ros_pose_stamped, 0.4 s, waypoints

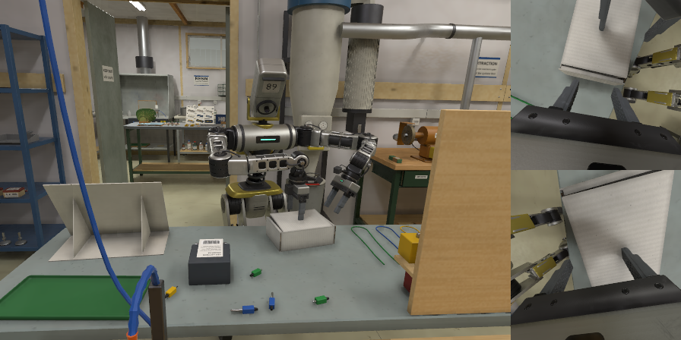R 405 2 96, -4 0 -100, 100 -3 -4, 91. L 449 141 116, -2 -50 -87, -100 3 0, 60. Base. Camera 1406 -537 550, -91 34 -25, 34 94 2
right_pose: {position: {x: 0.4052, y: 0.0022, z: 0.0962}, orientation: {x: -0.718, y: -0.696, z: 0.015, w: 0.017}}
right_gripper: {position: 0.0905}
left_pose: {position: {x: 0.4486, y: 0.1409, z: 0.1159}, orientation: {x: 0.674, y: -0.692, z: 0.180, w: 0.186}}
left_gripper: {position: 0.0599}
base: {forward: 0.0000, left: 0.0000, turn_left: 0.000}

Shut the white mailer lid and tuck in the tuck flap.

right_pose: {position: {x: 0.4049, y: 0.0025, z: 0.0882}, orientation: {x: -0.718, y: -0.695, z: 0.023, w: 0.025}}
right_gripper: {position: 0.0903}
left_pose: {position: {x: 0.4487, y: 0.1407, z: 0.1157}, orientation: {x: 0.674, y: -0.692, z: 0.180, w: 0.186}}
